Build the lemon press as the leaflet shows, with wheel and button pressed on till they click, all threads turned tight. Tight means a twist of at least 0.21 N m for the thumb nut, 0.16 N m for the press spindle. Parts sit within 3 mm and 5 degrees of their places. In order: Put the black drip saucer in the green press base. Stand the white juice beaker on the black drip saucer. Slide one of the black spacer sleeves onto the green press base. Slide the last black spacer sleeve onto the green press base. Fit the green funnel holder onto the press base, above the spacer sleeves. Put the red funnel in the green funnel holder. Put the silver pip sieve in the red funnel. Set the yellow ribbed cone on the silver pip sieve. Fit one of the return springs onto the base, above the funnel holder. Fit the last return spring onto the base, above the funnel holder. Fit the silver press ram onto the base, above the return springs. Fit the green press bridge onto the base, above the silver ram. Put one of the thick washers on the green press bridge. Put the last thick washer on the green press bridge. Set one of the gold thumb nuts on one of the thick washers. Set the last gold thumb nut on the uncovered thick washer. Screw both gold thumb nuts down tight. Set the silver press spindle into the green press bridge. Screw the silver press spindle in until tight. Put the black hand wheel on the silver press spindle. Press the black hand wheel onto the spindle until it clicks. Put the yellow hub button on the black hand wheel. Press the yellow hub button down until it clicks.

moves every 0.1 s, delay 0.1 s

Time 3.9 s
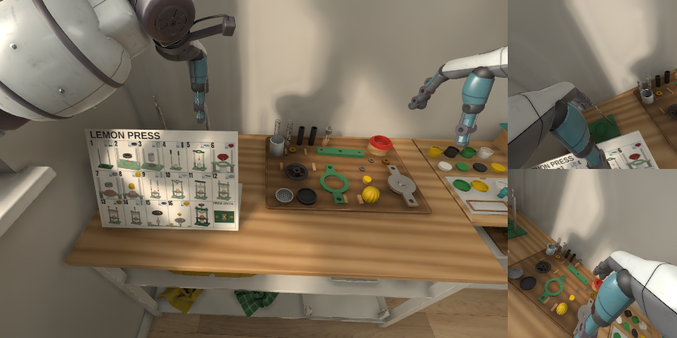C546 R597571359500600500487500599119t521486652i530630654m506630655e667555247 L463573380500600500513500401119t522514652i530370654m506370654e371557301 E493545

hold
L506498501
L516494502
L528490503
L536487504
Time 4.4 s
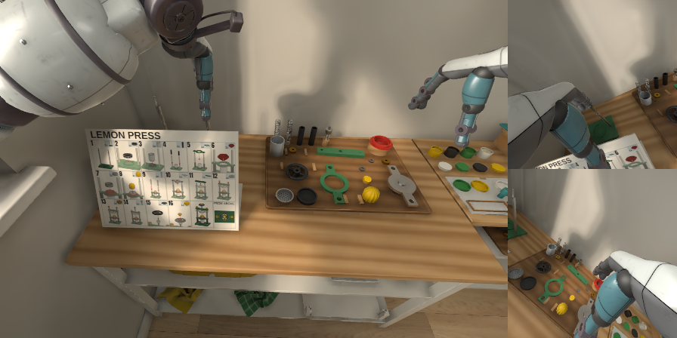C546 R597571359501600500487500599119t521486652i530630654m506630655e667555247 L467571381500600499513499401119t522514652i530370654m506370654e373557303 E493545

L545484506e536487525
L552482507e543483527
L556480507e548483527
L558480506e551483525
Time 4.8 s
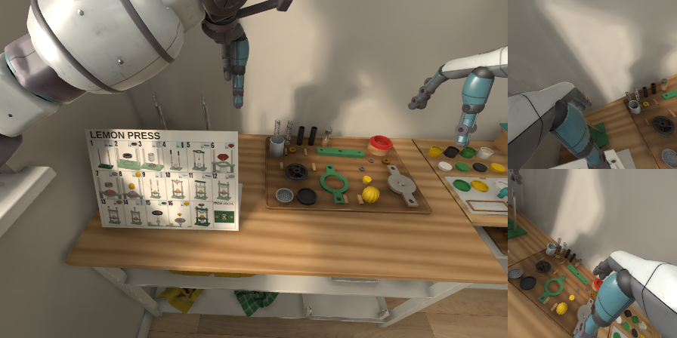C546 R597571359501600500487500599119t521486652i530630654m506630655e667554247 L487564383500600499513499401119t522514652i530370654m506370654e389551313 E493545

L559480507e550475521
L559479507e546453516
L558480507e539437509
L556481507e544448507
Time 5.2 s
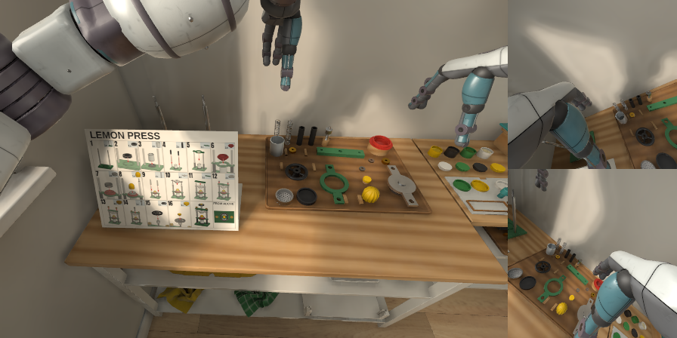C546 R597571359501600500487500599119t521486652i530630654m506630655e667554247 L513556386499600499513499401119t522514652i530370654m506370654e410538323 E493545

L550482506e545470506
L544486506e542485505
L534489506e533492503
L526491504e527494502
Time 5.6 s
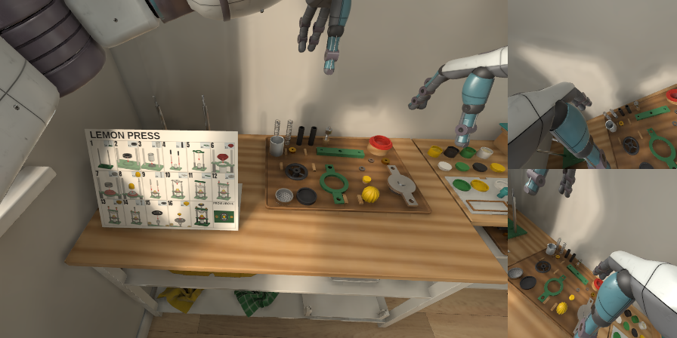C546 R597571359501600500487500599119t521486652i530630654m506630655e667554247 L534548389499600499513499401119t522514652i530370654m506370654e429522326 E493545

L516495502e517496501
L507498500e506498500
hold
hold
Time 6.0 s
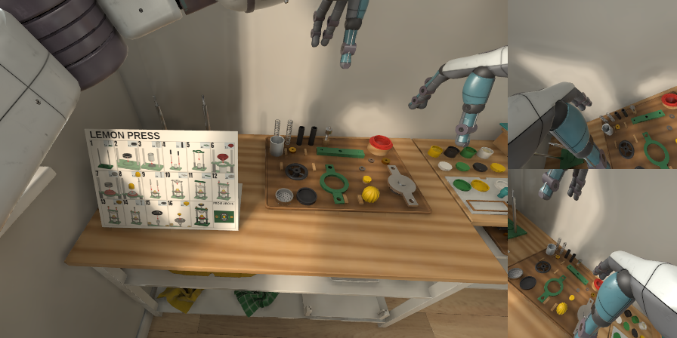C546 R597571359500600500487500599119t521486652i530630654m506630655e667555247 L540546390499600499513500401119t522514652i530370654m506370654e438520326 E493545

hold
hold
B500499501
L500500500 B501496506
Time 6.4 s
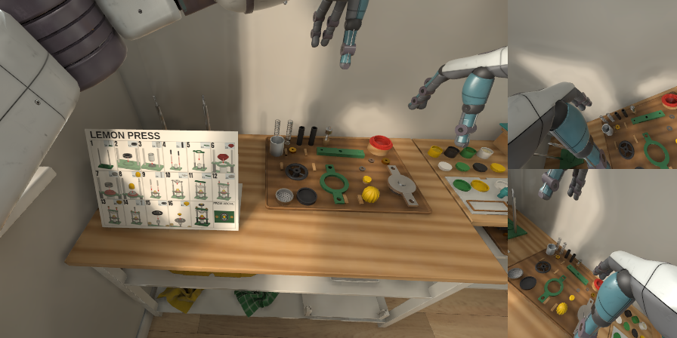C546 R597571359500600500487500599119t521486652i530630654m506630655e667555247 L540547390500600500513500401119t522514652i530370654m506370654e437520326 E493545

B503491516
B505485527
B507479537
B508474545
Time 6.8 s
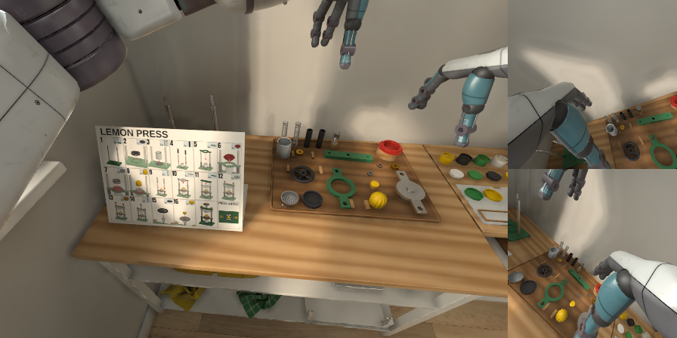C546 R597571359500600501487499599119t521486652i530630654m506630655e667555244 L540546390500600500513500401119t522514652i530370654m506370654e438520327 E493545

B510470551
B511468556
B511466559
B511466560
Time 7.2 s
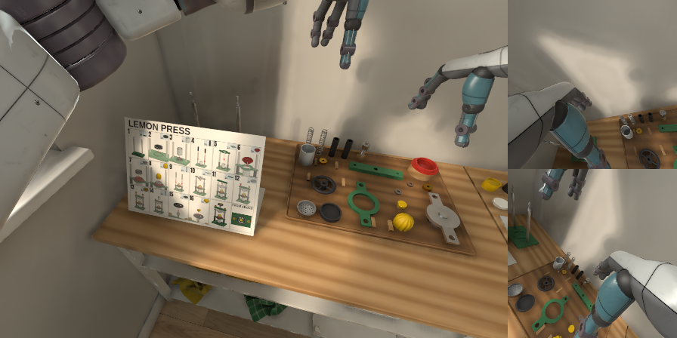C546 R597571359500600500487500599119t521486652i530630654m506630655e666555242 L540546390500600500513500401119t522514652i530370654m506370654e438520327 E493545

B512466559
B511468556
B510471551
B508475544
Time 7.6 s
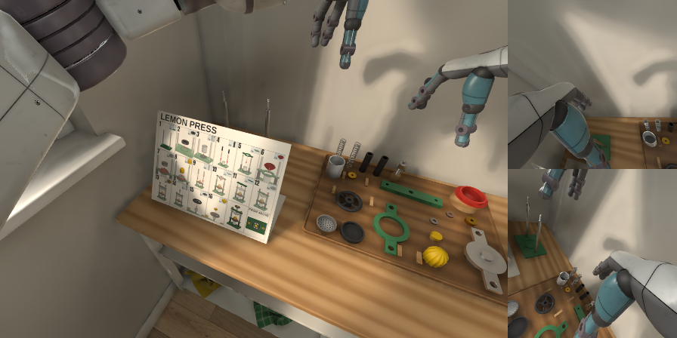C546 R597571359500600500487500599119t521486652i530630654m506630655e666554243 L540547390500600500513500401119t522514652i530370654m506370654e438520326 E493545

B506480535
B505486526
B503492515
hold
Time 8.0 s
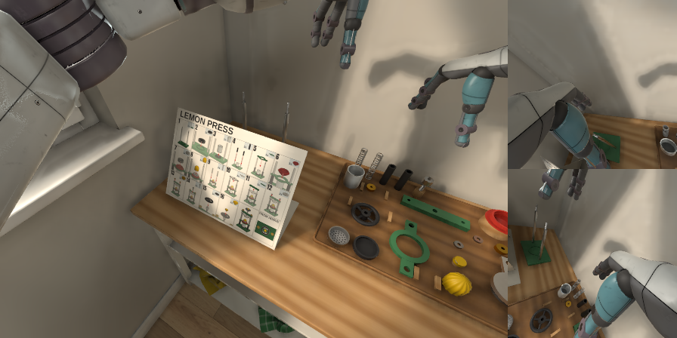C546 R597571359500600500487500599119t521486652i530630654m506630655e666554245 L540547390500600500513500401119t522514652i530370654m506370654e437520326 E493545

hold
hold
hold
hold
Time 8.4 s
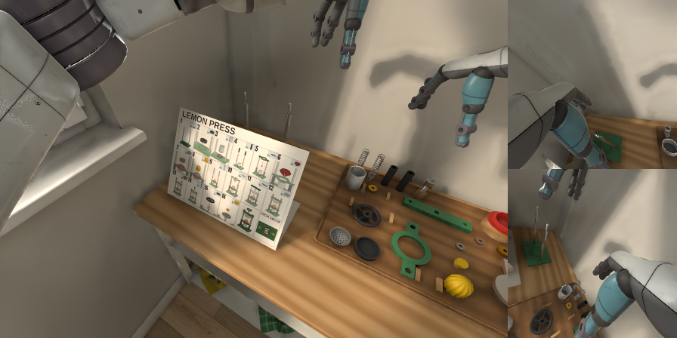C546 R597571359500600500487500599119t521486652i530630654m506630655e667555247 L540546390500600500513500401119t522514652i530370654m506370654e438520326 E493545

hold
hold
hold
hold
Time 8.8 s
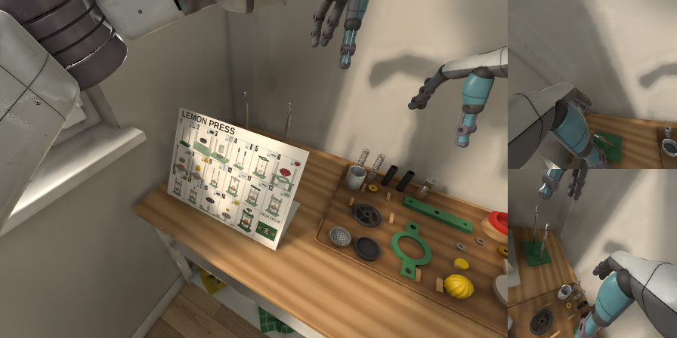C546 R597571359500600500487500599119t521486652i530630654m506630655e667555247 L540547390500600500513500401119t522514652i530370654m506370654e437520326 E493545

E488499
E463497
E429494
E398491
